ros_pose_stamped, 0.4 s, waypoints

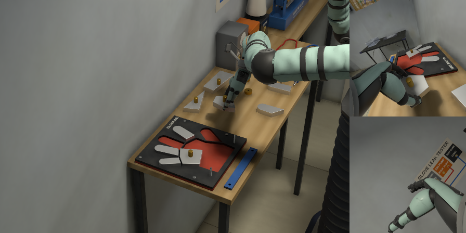R 480 -73 482, 58 79 17, 81 -59 -5, 81, tips 13 -10 103, 18 89 104, 3 89 105. L 519 162 84, 40 13 -91, 36 -93 3, 36, tips 13 -7 105, 12 -73 105, 6 -37 53. Base. Camera -44 1471 1096, 40 -69 -60, -87 -49 -2
right_pose: {position: {x: 0.4800, y: -0.0732, z: 0.4822}, orientation: {x: -0.582, y: -0.277, z: -0.674, w: 0.361}}
right_gripper: {position: 0.0806}
right_thumb: {thumb_x: 0.0126, thumb_y: -0.0102, thumb_z: 0.1033}
right_index: {index_x: 0.0178, index_y: 0.0890, index_z: 0.1043}
right_middle: {middle_x: 0.0034, middle_y: 0.0895, middle_z: 0.1053}
left_pose: {position: {x: 0.5192, y: 0.1617, z: 0.0844}, orientation: {x: -0.959, y: -0.183, z: -0.216, w: 0.026}}
left_gripper: {position: 0.0355}
left_thumb: {thumb_x: 0.0125, thumb_y: -0.0071, thumb_z: 0.1048}
left_index: {index_x: 0.0120, index_y: -0.0730, index_z: 0.1053}
left_middle: {middle_x: 0.0056, middle_y: -0.0375, middle_z: 0.0528}
base: {forward: 0.0000, left: 0.0000, turn_left: 0.000}

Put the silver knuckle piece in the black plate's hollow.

right_pose: {position: {x: 0.4802, y: -0.0735, z: 0.4816}, orientation: {x: -0.583, y: -0.277, z: -0.673, w: 0.361}}
left_pose: {position: {x: 0.5219, y: 0.1811, z: 0.0903}, orientation: {x: -0.867, y: -0.438, z: -0.235, w: 0.017}}
left_gripper: {position: 0.0204}
left_thumb: {thumb_x: 0.0139, thumb_y: -0.0297, thumb_z: 0.1017}
left_index: {index_x: 0.0140, index_y: -0.0512, index_z: 0.1026}
left_middle: {middle_x: 0.0056, middle_y: -0.0375, middle_z: 0.0527}
